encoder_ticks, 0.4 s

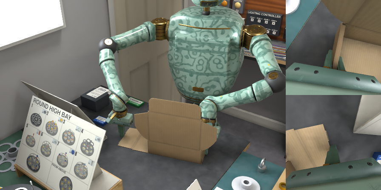R joints 91 43 -123 85 108 -64 60, 481 -299 13, -1 -1 -100, 1 -100 1, 0. L joints 79 28 -110 100 65 -77 113, 487 114 21, 42 1 -91, 2 -100 -1, 9. Torso joints 389. Base. Camera 1659 317 1000, -80 -34 -50, -37 93 -4
3085,2537,647,3021,3272,1316,2729,0,2949,2362,799,3189,2785,1169,3336,9,389,0,0,2048

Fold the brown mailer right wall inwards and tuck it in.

3140,2544,652,3070,3303,1264,2771,0,2936,2358,796,3172,2770,1187,3328,6,388,0,0,2048
